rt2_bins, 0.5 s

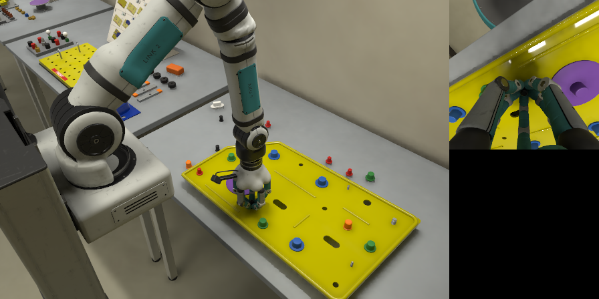R 420 -53 19, 0 0 -100, 98 19 0, 10, tips 0 -13 146, 13 -5 146, 8 10 146, -8 10 146, -13 -4 145. Base. Camera -93 -666 885, 44 63 -64, 79 -61 -6

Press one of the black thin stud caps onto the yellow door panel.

0 120 168 159 128 128 139 219 128 121 129 134 126 128 131 133 128 124 133 129 122 126 129 128 128 128
